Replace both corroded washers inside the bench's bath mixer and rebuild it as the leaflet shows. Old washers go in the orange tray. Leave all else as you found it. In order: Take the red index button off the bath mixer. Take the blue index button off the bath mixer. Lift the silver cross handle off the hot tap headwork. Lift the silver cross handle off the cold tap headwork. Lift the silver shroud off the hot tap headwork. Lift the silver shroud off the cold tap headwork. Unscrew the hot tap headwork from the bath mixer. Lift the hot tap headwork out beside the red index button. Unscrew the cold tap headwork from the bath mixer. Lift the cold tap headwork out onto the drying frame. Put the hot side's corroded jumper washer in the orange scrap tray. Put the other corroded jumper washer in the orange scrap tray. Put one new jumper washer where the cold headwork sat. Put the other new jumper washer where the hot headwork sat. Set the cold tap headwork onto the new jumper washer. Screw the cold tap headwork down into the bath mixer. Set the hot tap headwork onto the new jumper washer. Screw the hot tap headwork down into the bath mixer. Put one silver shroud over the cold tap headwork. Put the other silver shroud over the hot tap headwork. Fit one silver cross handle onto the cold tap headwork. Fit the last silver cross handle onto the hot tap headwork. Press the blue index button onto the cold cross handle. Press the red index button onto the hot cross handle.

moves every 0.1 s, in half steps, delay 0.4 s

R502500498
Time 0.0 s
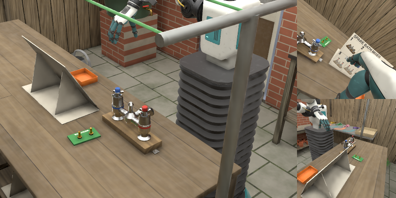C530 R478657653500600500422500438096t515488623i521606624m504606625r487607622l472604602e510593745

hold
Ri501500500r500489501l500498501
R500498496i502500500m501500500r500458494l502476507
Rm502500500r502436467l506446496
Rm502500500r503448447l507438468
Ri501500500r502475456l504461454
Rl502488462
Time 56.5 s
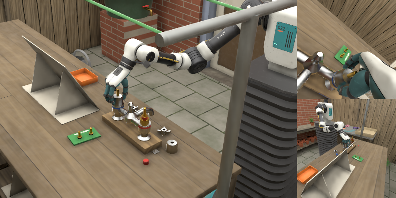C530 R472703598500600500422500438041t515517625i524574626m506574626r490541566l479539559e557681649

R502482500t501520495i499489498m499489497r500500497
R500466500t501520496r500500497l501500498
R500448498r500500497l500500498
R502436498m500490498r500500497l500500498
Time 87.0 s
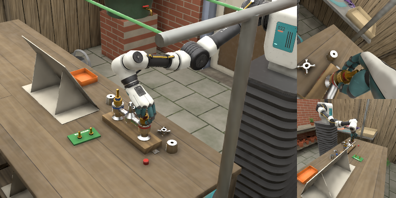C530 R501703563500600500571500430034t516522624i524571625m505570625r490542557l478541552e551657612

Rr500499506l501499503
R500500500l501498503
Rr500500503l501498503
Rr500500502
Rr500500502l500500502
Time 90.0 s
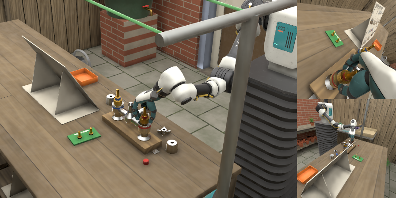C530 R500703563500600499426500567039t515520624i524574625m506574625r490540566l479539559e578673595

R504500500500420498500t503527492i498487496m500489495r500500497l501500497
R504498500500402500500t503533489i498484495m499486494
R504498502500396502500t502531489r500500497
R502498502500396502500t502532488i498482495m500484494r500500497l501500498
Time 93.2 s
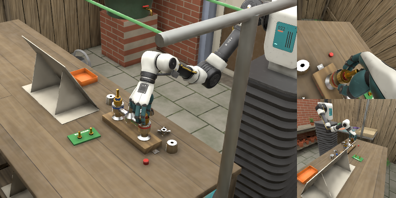C530 R501703564500600500442500419040t515519624i524574625m507574625r490540564l478539556e575689622

R502498496504610500500
R502498496504610500500
R502498496504608500500
R502498498502606500500
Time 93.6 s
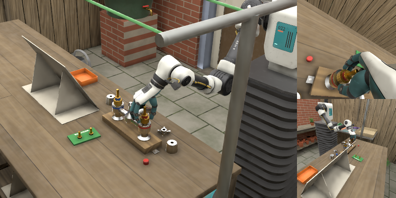C530 R500703564501600499401500483040t515519624i524574625m507575625r490540566l479539559e584688608

R502498500502598500500t500505500i500495500m500495500
R502496500502578500500
R502496500500552500500i500495500
R502496502500526500500t500499500i500499500m500495500
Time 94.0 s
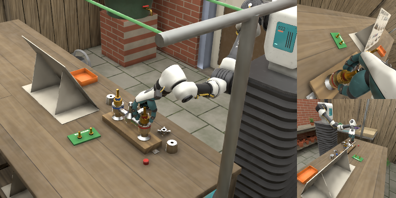C530 R501703563500600500418500558040t515519624i524574625m507575625r490540566l479539560e580675597

Rt501509498i500496499m499496499l500500499
Rt503524493i499489497m499490496r500500497l500500498
Rt504530491i498487496m499489495l501500497
R502498498500494500500i498487497m500489496r500500497
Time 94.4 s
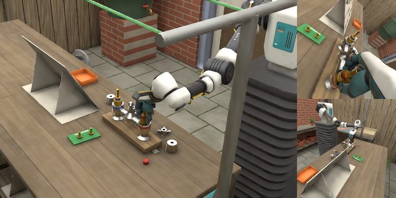C530 R500703563500600500457500590033t514522624i524570626m507570625r490540566l479539560e573663592

R502498500500478500500m500489496r500500497l501501497
R502498500500456500500r500500497
R502496500500428500500t503530489i499484495m500487495r500500497l500500498
R502496500498406500500t503527491i499486496m500488496r500500497l500500498
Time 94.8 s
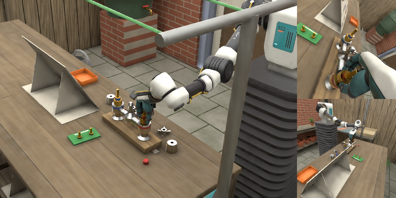C530 R500703563500600500457500590029t514524624i523568625m506568625r490540564l479539557e573664592

R502494500498398500500m500489496l500500498
R502492500500398500500t503529490i498485495m499487495r500501497l500501498
R502494500500396502500t503532488i497483495m499486494l500501498
R502494500500398502500
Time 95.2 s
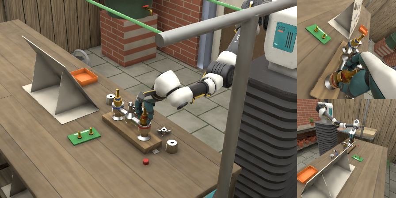C530 R501703563500600500425500567029t515525624i524569625m506568625r490540560l479540555e581677597

R502494500500396500500r500501499l500501499
R502494500500398500500t503531489m500487495l500501499
R502494500500396500500t503530489i499483495r499501499
R502496500500402500500
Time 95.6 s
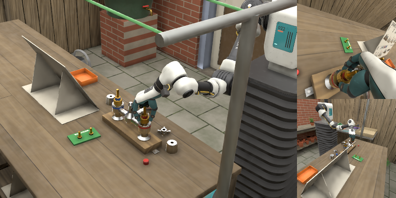C530 R501703563500600500400500499028t515525624i524569625m506568625r490540557l479541552e584688608

R502498500498424500500t503529490i498484495m500488495r499502499
R502498500498448498500t503528490
R504496500500474498500i497485496m499488496
R502492500500492498500t503528491
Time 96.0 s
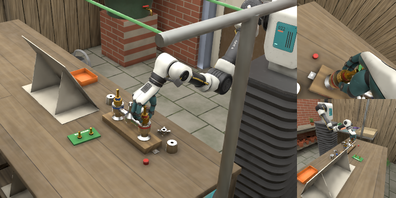C530 R500702563499600501427500432028t515525624i524569625m506568625r490541556l478542551e575689620

Rt502523493i499488497m499491497
Rt501520495i499488497m500492497
Rt501519495i499489497
hold
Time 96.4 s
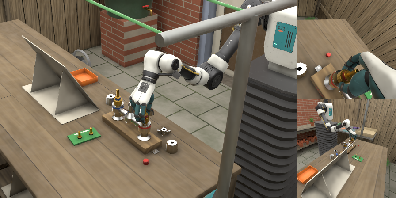C530 R501702563499600500452500412029t515525624i523569625m506568625r490543556l478542551e570687624

R504492500
R504470500t502521494i498489497
R505452491t502523493i498488497m500491497
R516450464t503526492i498486496m500489496
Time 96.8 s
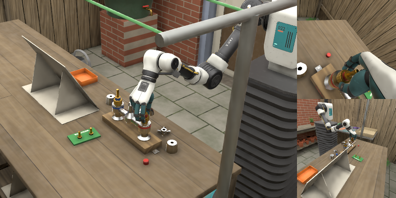C530 R500701563500600500452500412029t515524624i524569625m506568625r490543556l478542551e570687624

R528468433t503529490i498484495m500487495
R534500413t504533487i498482494m500486494
R537534412
R531566425
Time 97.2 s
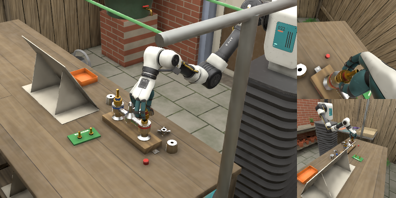C530 R501695562500600500452500412029t515525624i523569625m506568625r490543556l478542551e569685620

R525586441t503532488
R522596450
R522598452t503530489i498483495m499487495
R517592460t503528490i498484495
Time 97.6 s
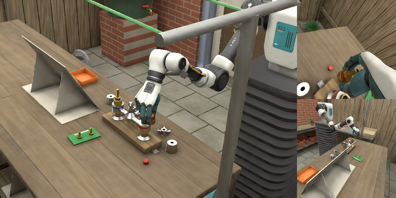C530 R507698545500600500452500412028t515525624i524569625m507568625r490543556l478542551e577682607

R514582469t503526492i498485496m499488496
R508562487t503525492i498486496m499489496
R504542496t502517496i499491498m500493498
R502518500t500504499i500498499m500498499
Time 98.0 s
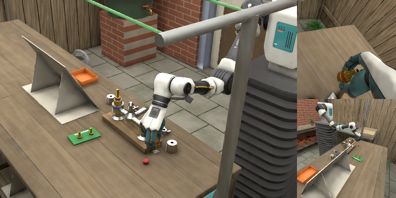C530 R512718534501600501452501412028t515525624i524569625m507568625r490543556l478542551e583684603

Rt500499500i500501500m500501500
Rt500497500i500504500m500504500
Rt500493500i500507500m500507500r500500501l500500501
Rt500487500i500514500m500514500r500498504l500499504
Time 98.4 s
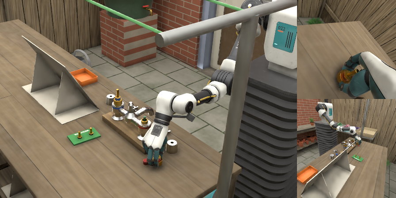C530 R513730532500600500452500412029t515524624i524569625m506568625r490543556l478542551e584684603

Rt500490500i500509500m500510500r500499503l500499503
Rt500495500m500505500r500498506l501498505
Rl500500503
R502482500r500500504l500500503
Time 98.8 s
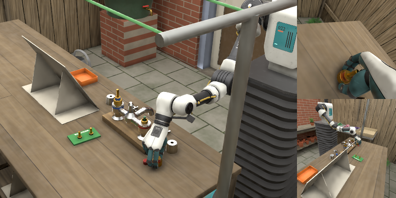C530 R513730532500600500452500412040t514519624i524574625m506574625r490543556l478542551e584684603

R502454500r500500502l500500502
R502428500r500500502
R502412500r500500502
R495410511500506500500t501504500i499498500m500498500r500500502l501499502
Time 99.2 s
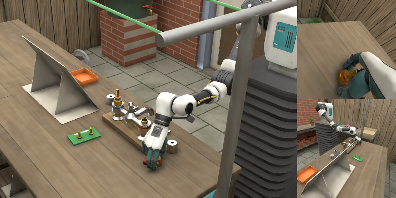C530 R513730532500600500452500412055t514512624i524582625m506582625r490540563l478540556e584684603

R482418530500512500500t501513499i499494500m500494499r500500499l501500500
R469430555502520500500t501506500i499497500m500497500r500500501l501499501
R459436572502528500500t501515498i500492499m500492499r500500498l501500498
R452440583500532500500t500494500i500501500m500502500r500500501l500500501
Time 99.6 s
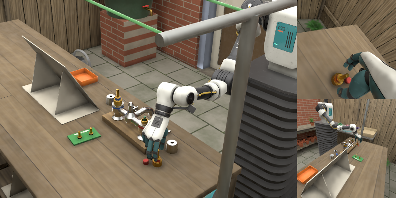C530 R513715532500600500452500412055t514512624i524582625m506581625r490541565l478540558e583682601

R451442587500532500500m500502500l500500501
R449444589500534500500t499490501m500504501
R449448589500534500500
R447456592502536500500
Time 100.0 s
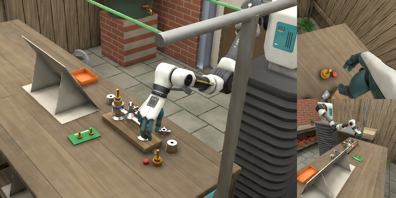C530 R505700544499600500438500422036t516524624i523575625m506575625r490540565l479539558e578683606

R447468594502536498500
R444478596500538500500
R444490598500538500500
R446496596502538500500
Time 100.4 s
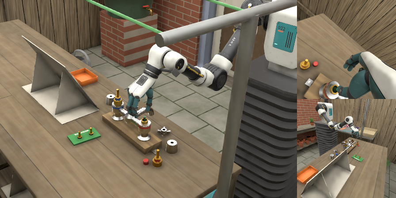C530 R493688565500600500419499442049t515514624i523578625m506579625r490540566l479539560e569682616

R449498593502536500500
R457498577500530500500
R467498559500522500500
R482498534502514502500
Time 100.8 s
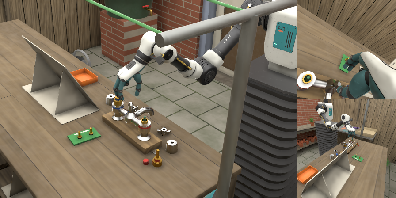C530 R482686583500600500407500463049t515514624i523578625m506579625r490540566l479539560e561681628

R494498515
R502500502500502500500
R502498498
hold
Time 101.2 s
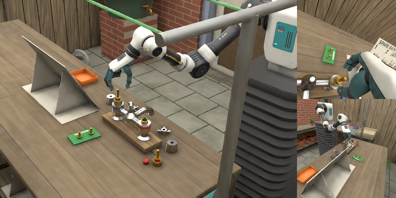C530 R473685598500600500402500482049t515514624i523578625m506579625r490540566l479539560e556679637

R502510500
R502532500
R502554500
R502568500
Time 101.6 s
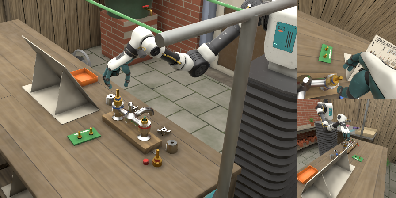C530 R473686599500600500401500484049t515514624i523578625m506579625r490540566l479539560e556679637

R502570500
R502558500
R502536500
hold
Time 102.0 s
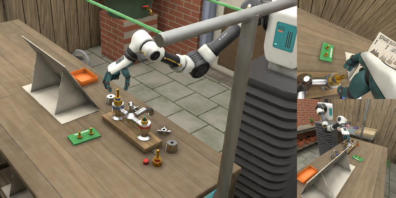C530 R473696599500600500401500483049t515514624i523578625m506579625r490540566l479539560e559682639

hold
R502498498
Rt500513500i500488500m500488500
hold
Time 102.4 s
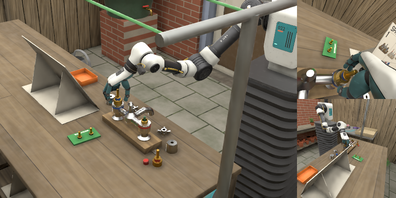C530 R472704599500600500401500483049t515514624i523578625m506579625r490540566l479539560e562685640

Rt500512500i500488500m500487500
Rt500502499i500499499m500499499
Rt502519494i499491497m500493496r500500498l500500498
Rt504535486i498484494m499485492r500500497l501500497
